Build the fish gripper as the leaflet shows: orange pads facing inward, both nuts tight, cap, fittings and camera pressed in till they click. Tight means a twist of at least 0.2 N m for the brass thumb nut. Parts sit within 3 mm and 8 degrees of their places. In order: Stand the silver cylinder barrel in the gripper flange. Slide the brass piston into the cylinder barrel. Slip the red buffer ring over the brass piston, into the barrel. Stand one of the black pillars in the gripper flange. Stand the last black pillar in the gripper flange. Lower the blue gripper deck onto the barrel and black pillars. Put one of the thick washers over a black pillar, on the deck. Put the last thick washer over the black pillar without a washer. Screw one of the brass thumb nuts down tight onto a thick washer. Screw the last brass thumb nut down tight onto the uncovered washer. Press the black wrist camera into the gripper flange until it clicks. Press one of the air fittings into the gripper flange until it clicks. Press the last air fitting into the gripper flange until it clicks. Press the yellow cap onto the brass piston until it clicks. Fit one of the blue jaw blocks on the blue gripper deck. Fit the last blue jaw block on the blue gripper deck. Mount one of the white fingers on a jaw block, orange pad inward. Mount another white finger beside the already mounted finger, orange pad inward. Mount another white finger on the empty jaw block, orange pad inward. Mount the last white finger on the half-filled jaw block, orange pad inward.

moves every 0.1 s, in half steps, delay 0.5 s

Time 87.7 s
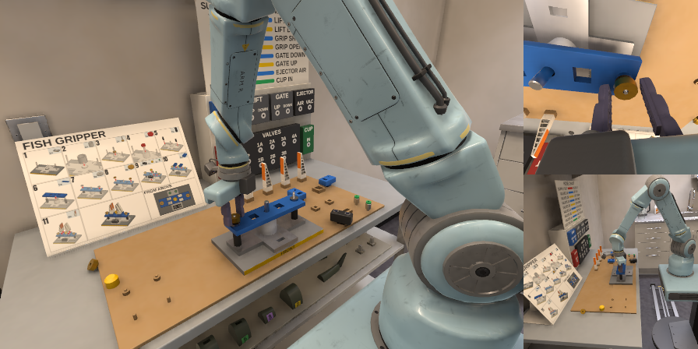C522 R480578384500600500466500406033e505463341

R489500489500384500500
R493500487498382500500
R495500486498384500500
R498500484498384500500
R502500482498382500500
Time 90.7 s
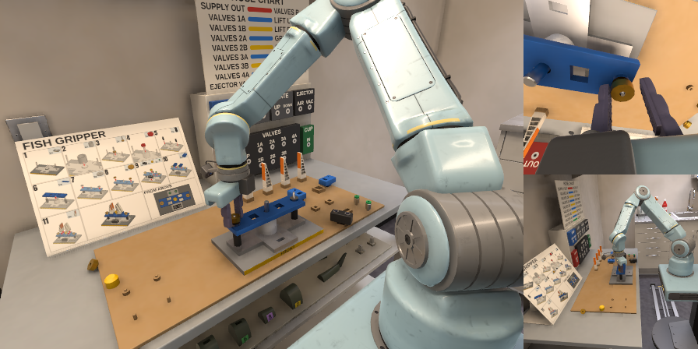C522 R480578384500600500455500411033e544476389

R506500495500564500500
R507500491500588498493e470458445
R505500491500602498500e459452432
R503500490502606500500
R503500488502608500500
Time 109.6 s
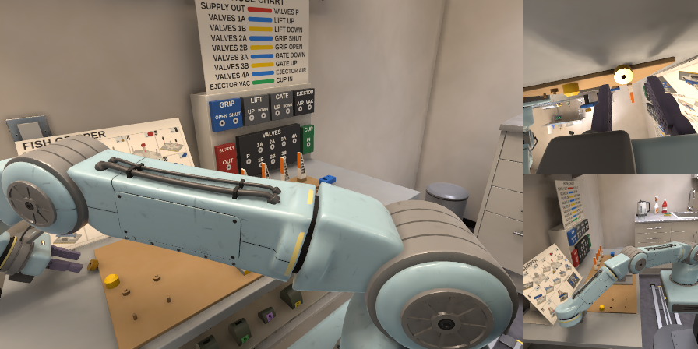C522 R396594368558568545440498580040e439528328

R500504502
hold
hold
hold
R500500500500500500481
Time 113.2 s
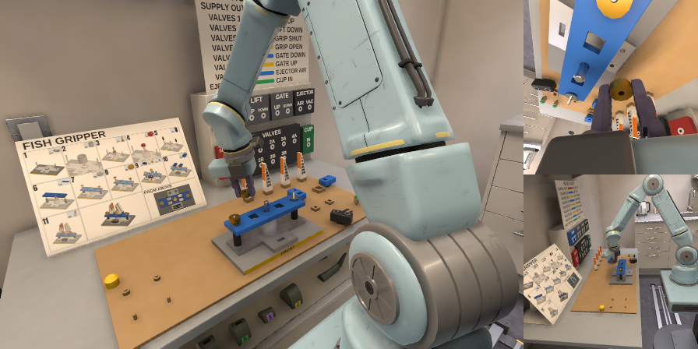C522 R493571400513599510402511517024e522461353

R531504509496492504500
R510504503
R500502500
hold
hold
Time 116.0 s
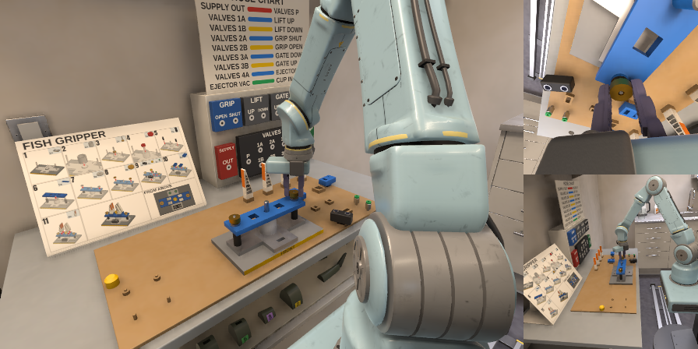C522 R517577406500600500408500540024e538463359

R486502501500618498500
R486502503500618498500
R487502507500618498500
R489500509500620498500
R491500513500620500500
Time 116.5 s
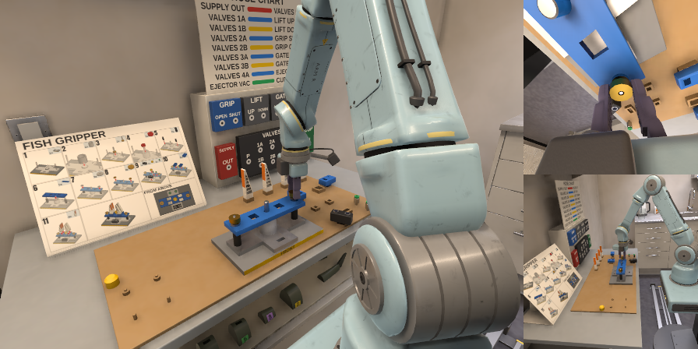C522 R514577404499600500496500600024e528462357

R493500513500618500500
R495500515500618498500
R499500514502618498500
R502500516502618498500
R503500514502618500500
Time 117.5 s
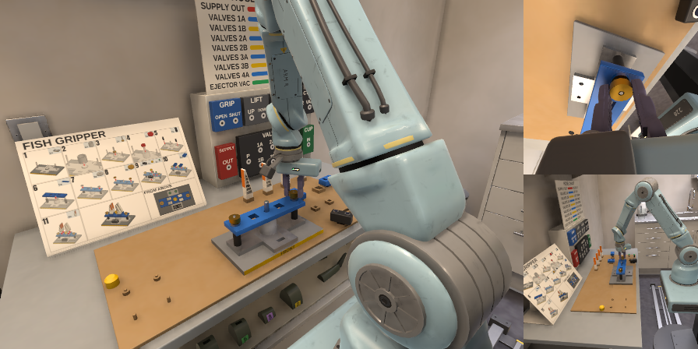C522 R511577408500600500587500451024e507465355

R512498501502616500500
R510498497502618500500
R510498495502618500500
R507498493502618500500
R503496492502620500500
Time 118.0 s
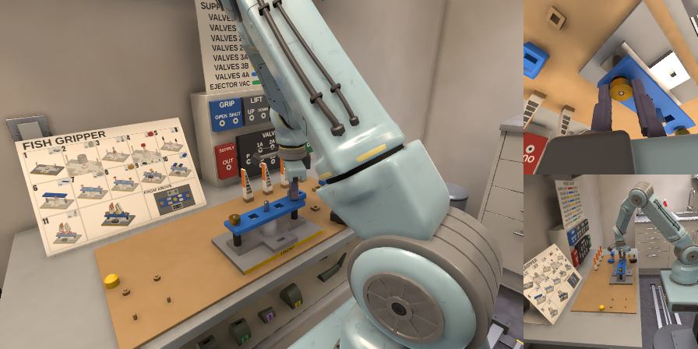C522 R514577410500600500482499402024e492472354

R501496490502618500500
R499496490502614500500
R495496492502600500500
R495496494502580500510
R496496498502544500500
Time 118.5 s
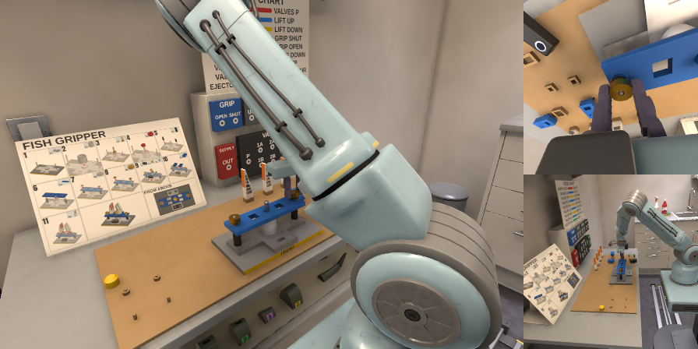C522 R517578408499600499403499474024e477481353

R496498500500514500500
hold
R496498502500494500500
R500500504500466500500
R507500505500434500500
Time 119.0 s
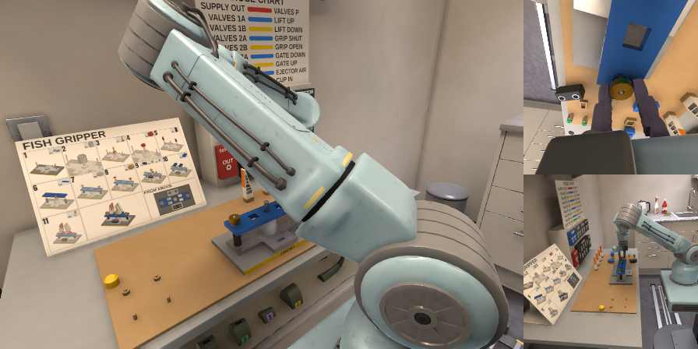C522 R517578405500600500414500552034e466492352

R507500509500406500500
R503500514498390500500
R498500516498384500500
R496500517498380500500
R493500511498382500500
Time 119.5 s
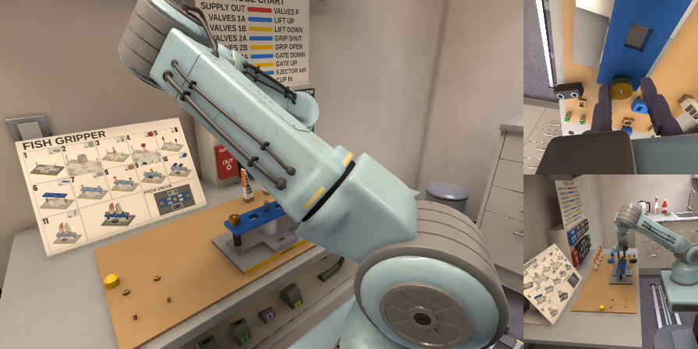C522 R517577406500600500405500530034e469489353

R489500509498384500500
R485500510500384502500
R484500506500386502500
R486500499498384500500
R484500498498382498500
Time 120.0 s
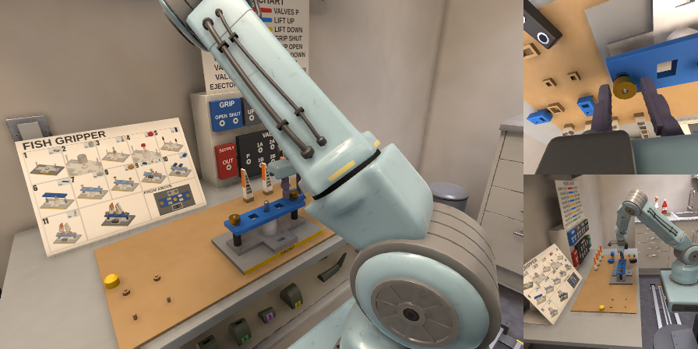C522 R517577410500600500430500429034e485477355

R485502495500384500500
R487500491498384502500
R489500487498382500500
R490500485500382500500
R494500484500384500500
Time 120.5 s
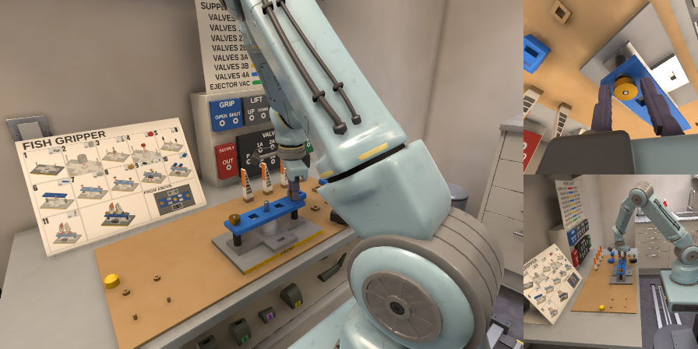C522 R513577411500600500534500406034e498469355

R500500484500384500500
R502500484498382500500
R506500483498384500500e536492498
R509500487500384502500e536492498
R511500489500382502500
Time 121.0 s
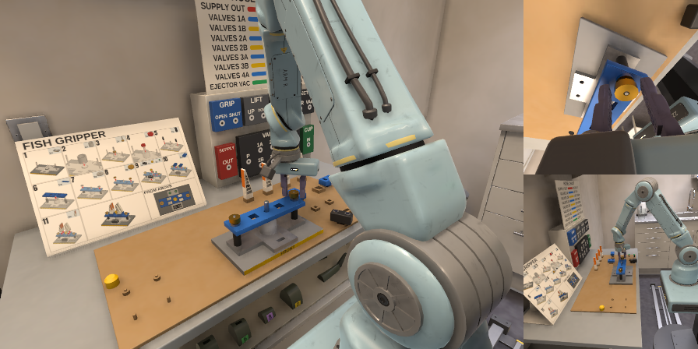C522 R510577408500600500597500478034e508465355

R515500492500382500500
R516500494500384500500
R516500498498384502500
R516500502498384502500
R517502506500382502500
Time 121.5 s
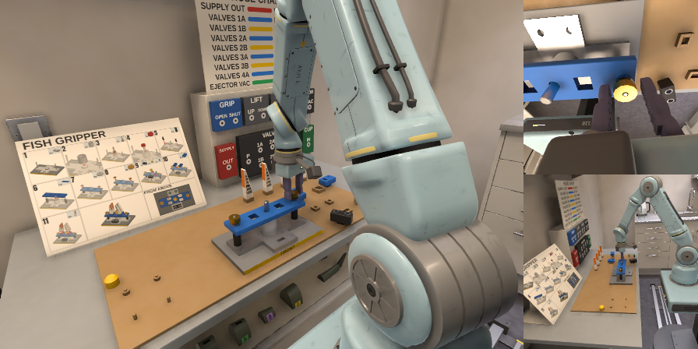C522 R512577404500600500553500584034e521462355

R513500507500382502500
R511500511500382500500
R507500513500386500500
R501500514500402502500
R497500510500422502500
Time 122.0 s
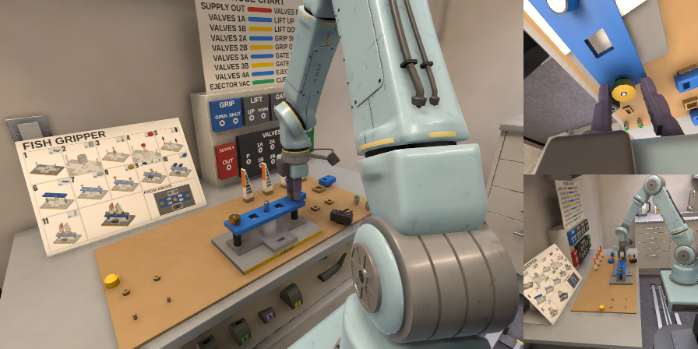C522 R516577404500600500447500585034e534462358

R496502504500456500500
R498500502500486500500
hold
hold
R498500500500502500488
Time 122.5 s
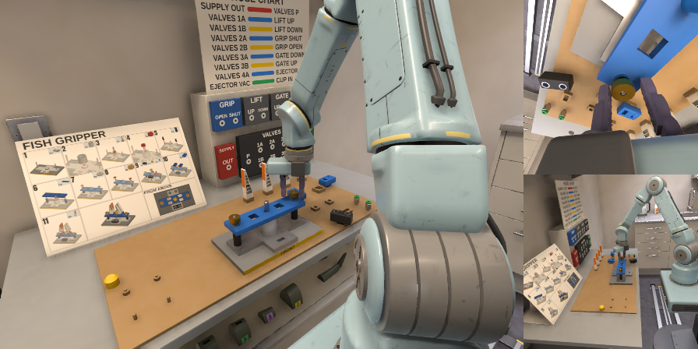C522 R517577407500600500400500504034e543465361

R498500500500506500500
R498500498500532500500
R497500494500566500491
R495500492500594500500
R493500491500610500500
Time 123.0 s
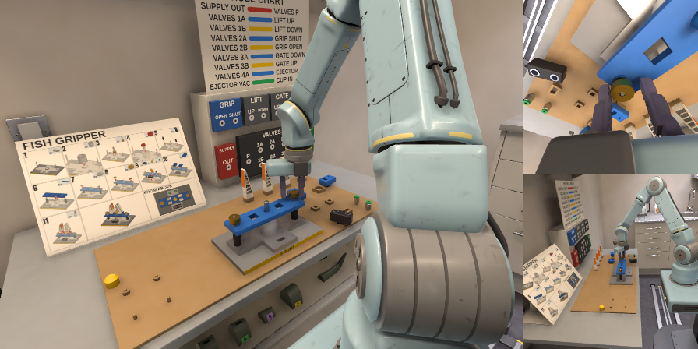C522 R517577407500600500400500497030e544465361

R491500493500618498504
R489500493500620498500
R488500497500620498500
R486500499500622498500e449498491
R486500503500620498500e449500491
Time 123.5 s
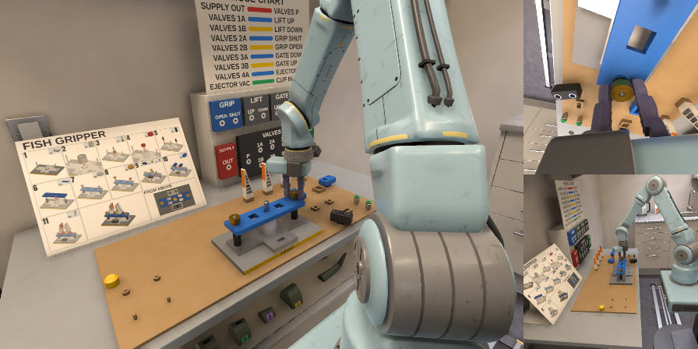C522 R516577405500600500419500558025e538463359

R486500505500618498500
R489500509502620498500
R489500511502620498500
R491500513502618500500
R493500515502620500500
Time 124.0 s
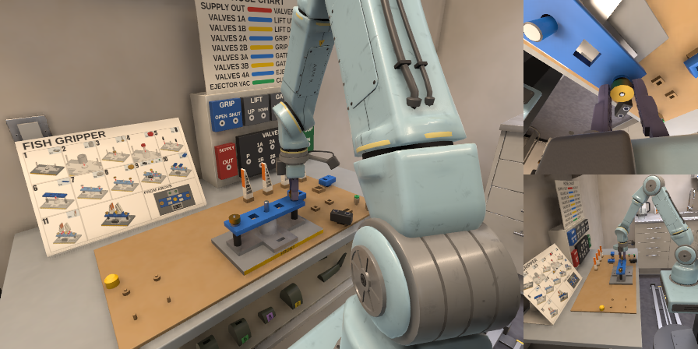C522 R513577404500600500517500598025e526462357

R497500514502620498500
R500500516502620498500
R503498514502620498500
R505498514502622498500
R507498511500620500500
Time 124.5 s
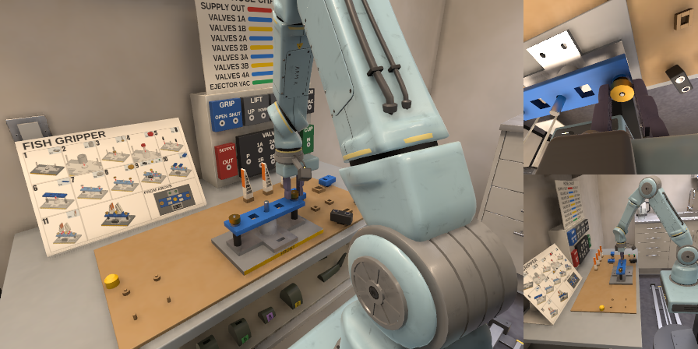C522 R511578406499600500596501527025e515464356

R509498509500618500500
R511498507502616498500
R513498505502616498500
R512498501502618500500e445526497
R512498499502618500500
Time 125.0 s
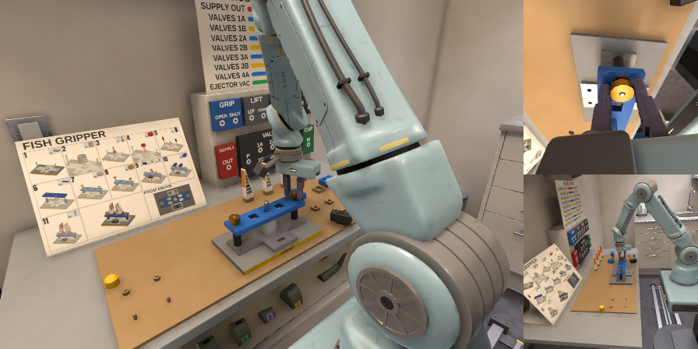C522 R512578409500600500565500424025e503467355

R510496497502616500500
R508496495502618500500
R505496491502618500500
R503496492502616500500
R499496490502618500500
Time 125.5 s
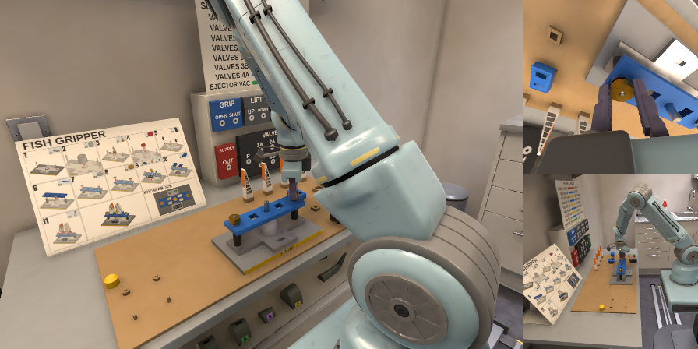C522 R515578410500600500460500408025e489474355

R497496490502614500500
R495496492502600500500
R493496495502580500510
R494496499502546500508
R496496500502516500500
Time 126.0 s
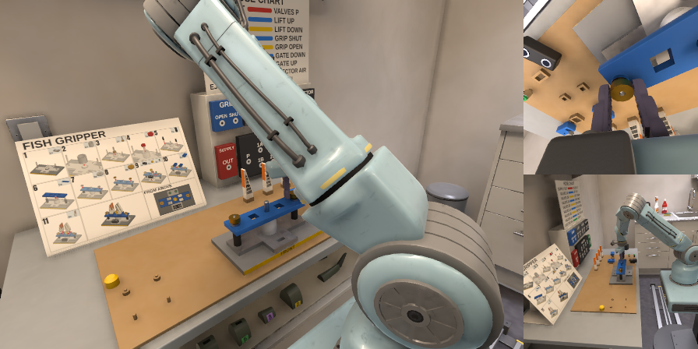C522 R517578407500600499400500496025e474485353

hold
R496498502500494502500
R500498504500466502500
R505498508500434500500
R505500512498406500500
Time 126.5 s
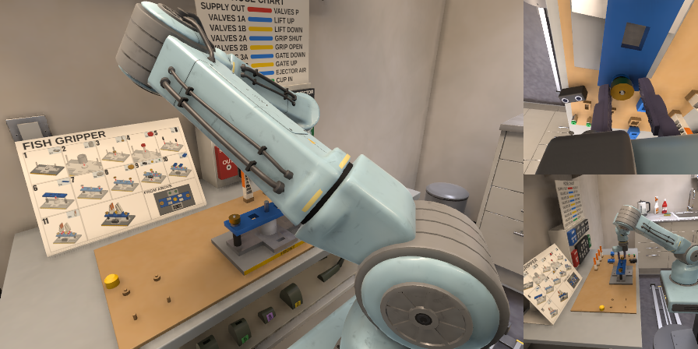C522 R517578405500600500415500553033e465494352

R503502514498388500500
R499500514498382500500
R495500515500382500500
R491500513500382500500
R489500511498384500500
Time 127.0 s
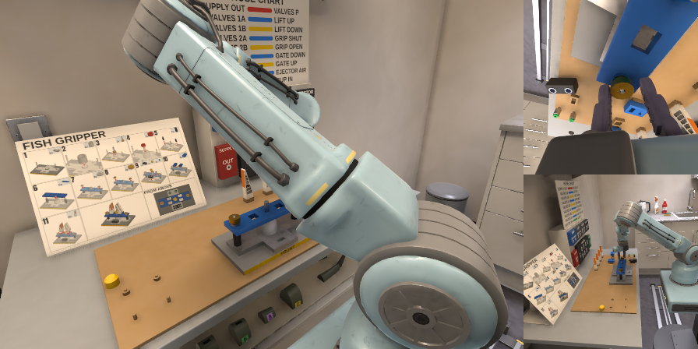C522 R518578407500600500401500512033e471487353

R487500507498384500500
R486500505498384500500
R484500502498384500500
R484500498500384500500
R485500493500384502500
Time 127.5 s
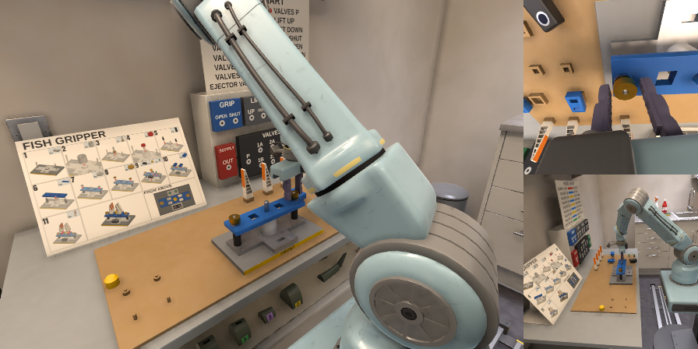C522 R516578410500600500447500415033e487475355

R487500489498384500500
R489502489498384500500
R491500487500384500500
R496500484500386500500
R498500482498384500500
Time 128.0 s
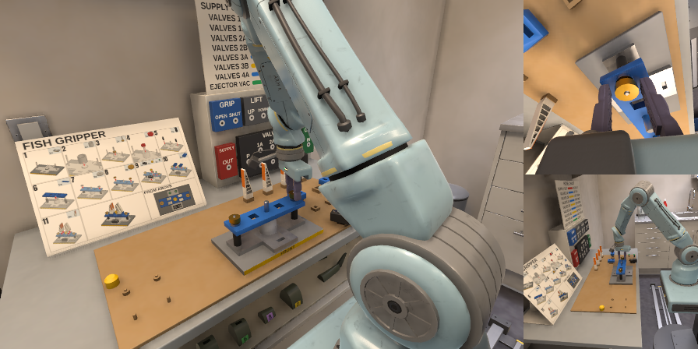C522 R512578410500600500554500416033e501468356

R502500484498384500500
R507500485500384502500
R509500487500384502500
R513500489500382500500
R513500491500384500500
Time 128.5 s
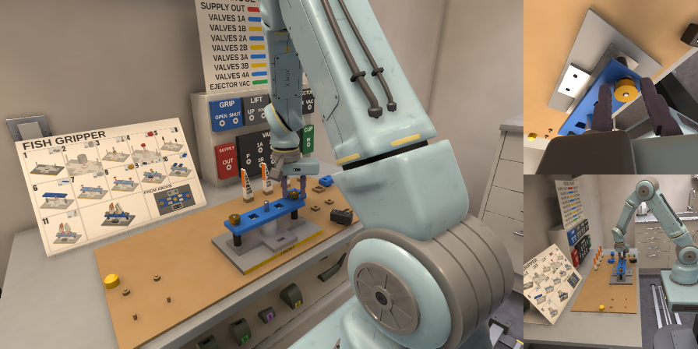C522 R510578407500600500599500511033e513464356

R516500494498384502500
R516500498498384502500
R516500502500384502500e535502507
R515500505500382502500e535504507
R513500507500384500500e541506510
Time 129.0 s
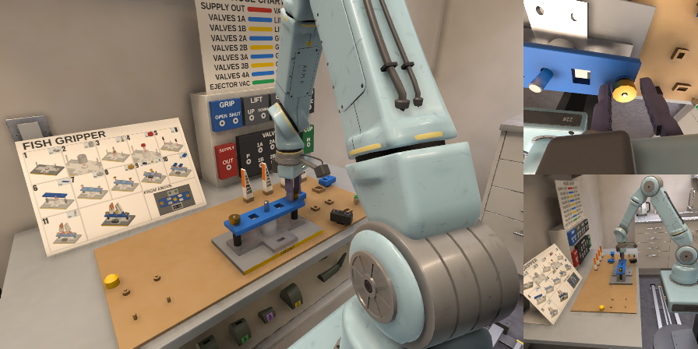C522 R512578403500600500533500594033e524462356

R513500513500384500500e544508514
R509500513500388502500e540510516
R501502514500400502500e534510515
R495500511500422502500
R495500507500456500500
